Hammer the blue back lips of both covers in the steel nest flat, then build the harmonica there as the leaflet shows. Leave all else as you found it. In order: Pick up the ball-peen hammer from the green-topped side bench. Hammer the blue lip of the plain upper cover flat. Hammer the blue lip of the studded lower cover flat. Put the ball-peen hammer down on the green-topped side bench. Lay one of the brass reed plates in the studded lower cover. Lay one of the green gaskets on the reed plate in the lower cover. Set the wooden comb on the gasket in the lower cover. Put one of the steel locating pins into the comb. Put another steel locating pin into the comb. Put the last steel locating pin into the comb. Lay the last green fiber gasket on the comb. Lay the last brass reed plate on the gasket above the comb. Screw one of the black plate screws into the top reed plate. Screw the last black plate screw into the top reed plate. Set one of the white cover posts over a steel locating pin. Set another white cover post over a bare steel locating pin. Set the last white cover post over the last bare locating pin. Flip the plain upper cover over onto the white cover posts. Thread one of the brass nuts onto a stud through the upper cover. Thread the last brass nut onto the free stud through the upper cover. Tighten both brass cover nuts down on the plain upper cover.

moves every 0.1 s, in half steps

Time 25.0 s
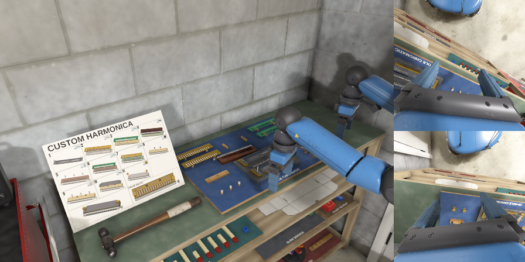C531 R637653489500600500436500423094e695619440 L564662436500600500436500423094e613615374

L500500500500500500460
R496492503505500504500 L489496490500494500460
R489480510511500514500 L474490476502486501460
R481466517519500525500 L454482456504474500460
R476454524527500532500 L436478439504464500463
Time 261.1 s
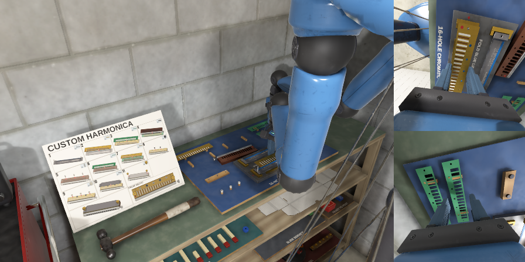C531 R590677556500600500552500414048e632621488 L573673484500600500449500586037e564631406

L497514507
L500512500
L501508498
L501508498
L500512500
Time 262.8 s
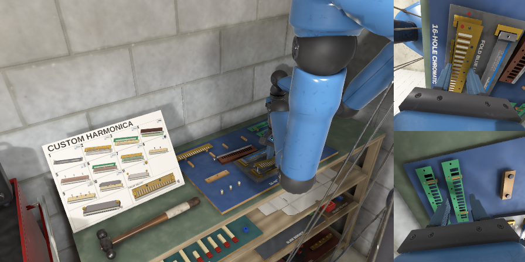C531 R590677556500600500552500414048e633621488 L573679485500600501449499586037e564631405

L500494500503500493500
L500492500504500491500
L500492500504500491500
L503492499505500494500
L500494500504500495500
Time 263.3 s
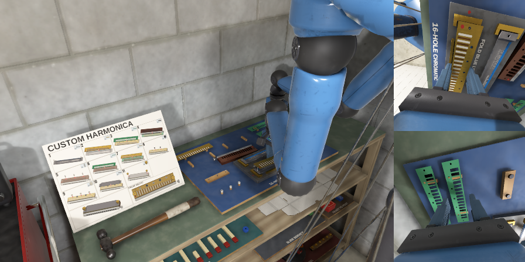C531 R590677556500600500552500414048e632621488 L573678485507600505449500586037e564631403

L500494500503500495500
hold
hold
hold
L500502500
L500506500
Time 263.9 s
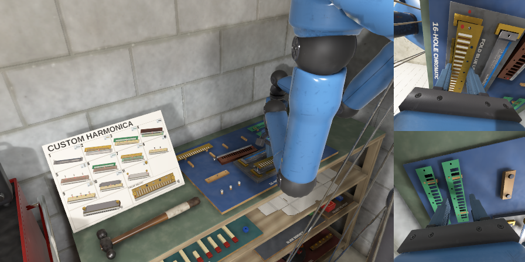C531 R590677556500600500552500414048e632621488 L573677485509599506449500586037e564631402

L500508500
L500508500
L500508500
L500510500
L501508498
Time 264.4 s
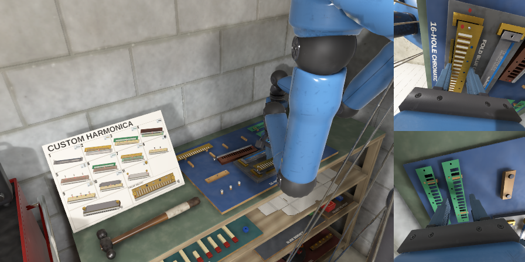C531 R590677556500600500552500414048e632621488 L573680485509599506449500586037e564631402

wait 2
L500500500
hold
L500500500500500500510
L500500500500500500509
hold
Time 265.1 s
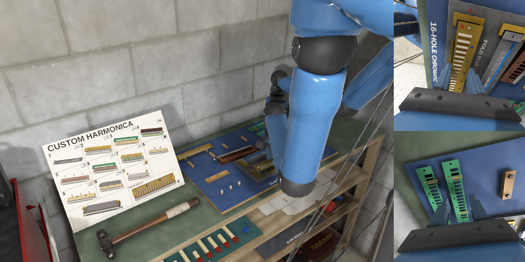C531 R590677556500600500552500414048e632621488 L573680485509599505449500586042e564631402

hold
hold
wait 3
R497508501
R495516502
R493520501
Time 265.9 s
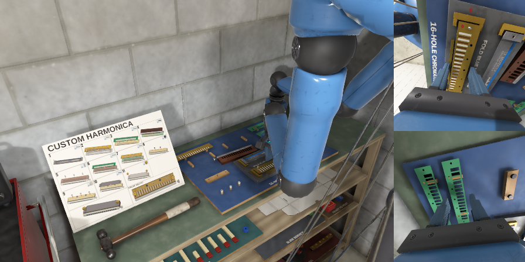C531 R589679556500600500552500414048e632620488 L573680485509599506449500586046e564631402

R493520501
R497522501
R500520500
R500510500500500500500
hold
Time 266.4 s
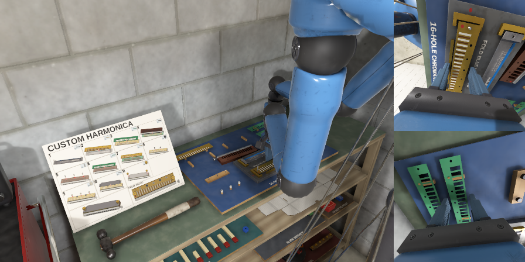C531 R588684556500600500552500414048e631620489 L573680485509599506449500586046e564631402

R500500500
R500500500500500500496
hold
hold
R501498498500500500496
hold
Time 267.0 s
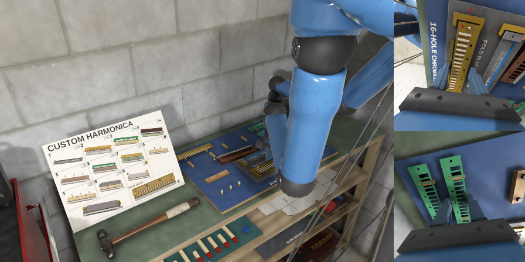C531 R588684556500600500552500414040e631620489 L573680485509599506449500586046e564631402

R500500500500500500496
hold
R500500500500500500496
hold
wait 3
L500480500
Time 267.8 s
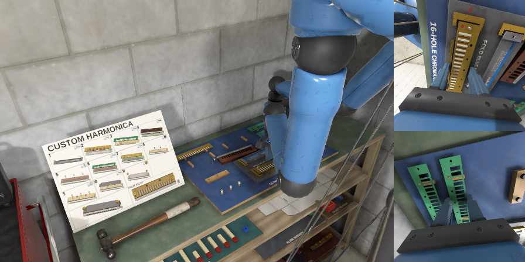C531 R588684556500600500552500414037e631620489 L573680485509599506449500586046e564631402

L497460501500498500514
L488460503501484498500
R500498500 L475470506499464497500
R500488500 L461484508496446498500
R499474497 L453496511496432498500
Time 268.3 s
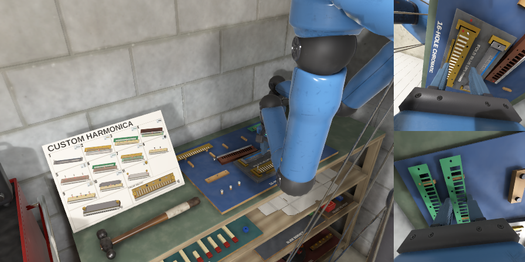C531 R588684556500600500552500414037e631620489 L569672486509599507434501575048e563631404

R498454490 L449502509497426496500
R497440479 L446502508497426496500
R492454443 L446500508497426496500
R487476410 L447500510497426496500
R486486394 L447500510496424498500
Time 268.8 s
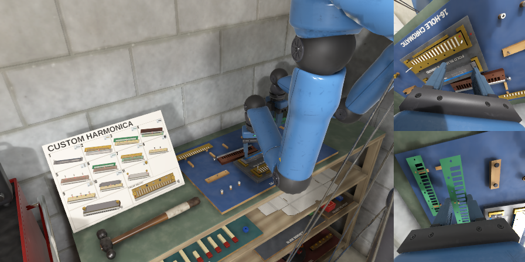C531 R587672544500600501552501414037e634624480 L553672489507599510400506507060e561631406

R485490391 L447500508496424498500
R483492390 L447500508497426496500
R484492393 L447500510497426496500
R484490393 L447500510496424498500
R485490391 L447502510496424498500
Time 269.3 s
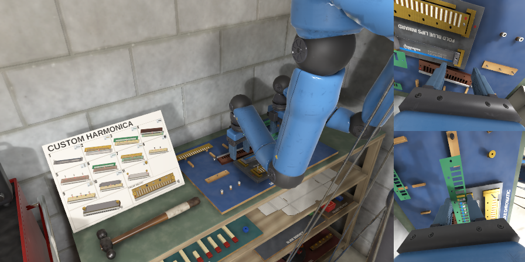C531 R582669515500600501552501414037e641630463 L538673491502600510422508438060e559630411

R484492393498502499500 L446502508496426498500
R482492392 L447500508499426497500
R482494392499500502500 L450502507499426497500
R485498396 L453502506497426496500
R488502417 L457504506497424496500
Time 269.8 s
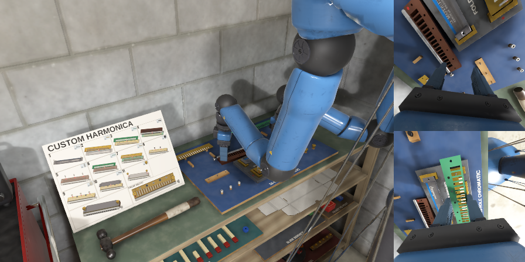C531 R578667485499600501551501414037e648631454 L523673493499600507482507402060e554629416

R492504443 L461506508496426498500
R494504466498500499500 L463508507496432498500
R497502483 L469506505499440497500
R499502493 L477504502499454497500
L486502502498470499500
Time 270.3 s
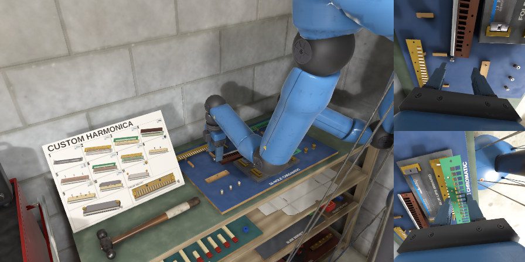C531 R577667477500600500551500414037e650632453 L514675495499600504541504409060e550627421

R501500498
L498500499500496500500
hold
hold
hold
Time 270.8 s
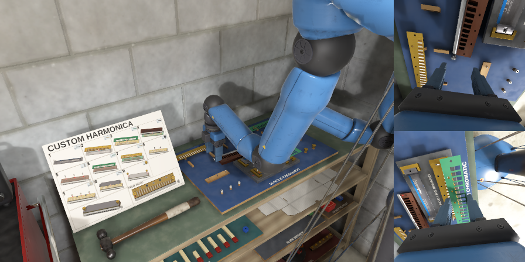C531 R577667476500600500551500414037e650632453 L513675495498600503547504412060e550627422

R492508516
R483516532
R480518537
R482518534501500498500
R489518519
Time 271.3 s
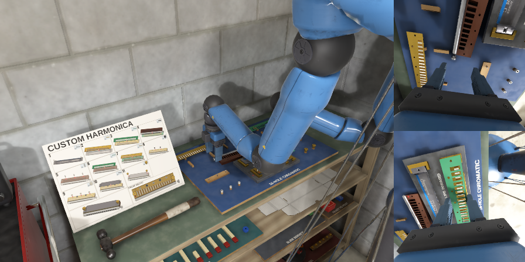C531 R573671484501600500551500414037e645631455 L513675495498600503547504412060e550627422

R495516506
R500512500
R503508499
R503508499
R500510500
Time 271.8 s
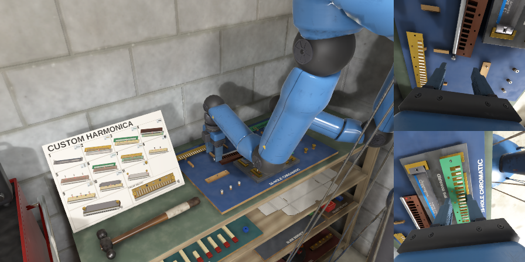C531 R572675484501600500551500414037e645631455 L513675495498600504547504412060e550627422

R500514500
R500516500
R500518500
R500516500
R501510498
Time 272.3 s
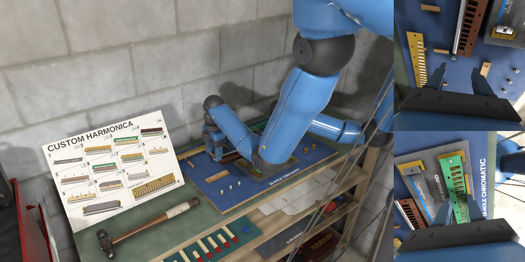C531 R572680485501600500551500414037e645631455 L513675495498600503547504412060e550627422

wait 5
R499498502
hold
hold
hold
R500498500500500500510
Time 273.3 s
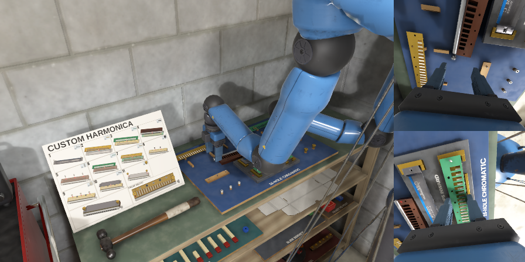C531 R572680485501600500551500414037e645631455 L513675495498600503547504412060e550627422

R500498500500500500509
R500500500
hold
hold
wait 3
R503478499
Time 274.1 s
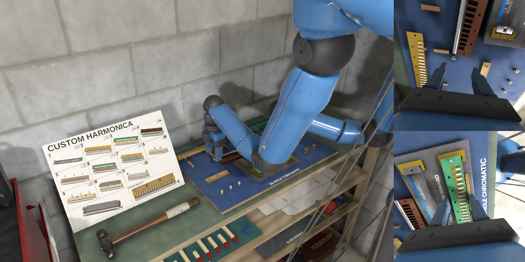C531 R572680485501600500551500414046e645631455 L513675495498600503547504412060e550627422

R502460505
R503460535
R507470565
R509484588
R510498602500500500500 L505500504
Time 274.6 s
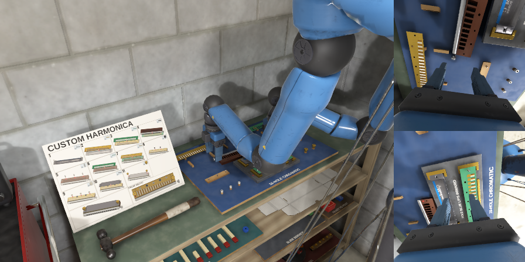C531 R574671497501600500551500414046e641630459 L513675495498600504547504412060e550627422

R510502604 L527500517
R511502603 L555502533
R512500605 L576504545
R512500605 L583504548
R510500604 L570502540
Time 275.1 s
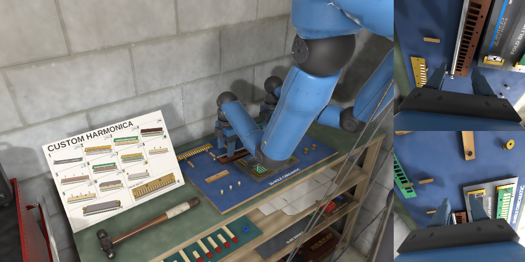C531 R577672526501600500551499414046e633626472 L529676504498600503547504412060e553626426

R510502604 L549502527
R510502604 L525500516
R509504604 L512500508
R510512602 L505500503
R509520597
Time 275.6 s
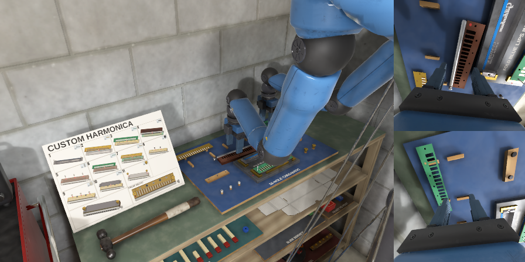C531 R580674556501600500551499414046e626617491 L536677509498600503547504412060e555625429

R508518581
R506514558501500503500
R503508530
hold
hold
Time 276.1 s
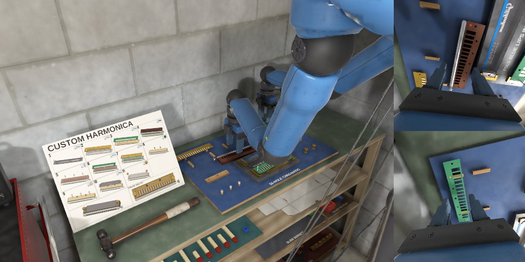C531 R581677569500600500551500414046e623608502 L536677509498600503547504412060e555625429

hold
hold
hold
hold
hold
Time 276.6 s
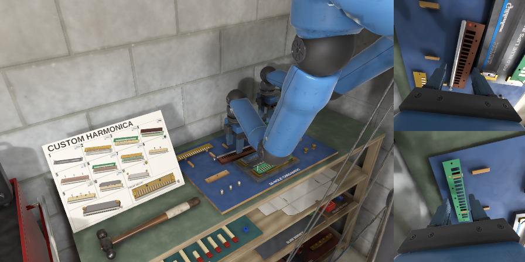C531 R581677569500600500551500414046e623609502 L536677509498600503547504412060e555625429

L492504494500502500495
L485510489
L483514485500502500500
L483512485
L482512487500502500500
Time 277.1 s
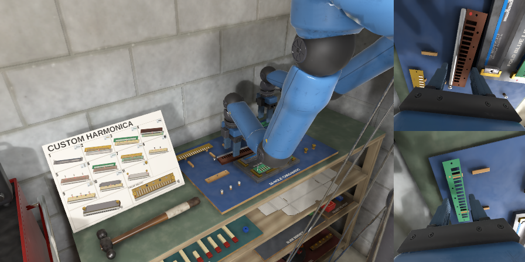C531 R581677569500600500551500414046e623609502 L532679506499600503545504411055e554626427

L484512488
L484514488
L485516489500502500500
L492520494
L499522497
